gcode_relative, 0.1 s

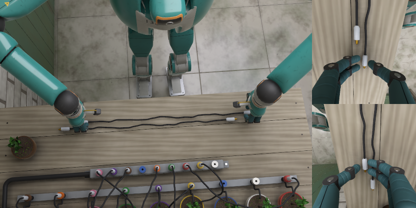R 419 -319 36, 0 0 -100, 100 -1 0, 16, tips 0 -17 145, 12 16 146, -12 16 146. L 432 283 37, 0 2 -100, -100 2 0, 17, tips 0 18 146, 12 -16 146, -12 -16 146. Base. Camera 707 -79 1221, -27 2 -96, 8 100 0

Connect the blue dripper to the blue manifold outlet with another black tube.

T1 G91 G1 X0.3 Y-0.1 Z-4.7
T2 G91 G1 X-0.1 Y-0.4 Z-4.5 A0.0 B0.0 C0.0 S16.8
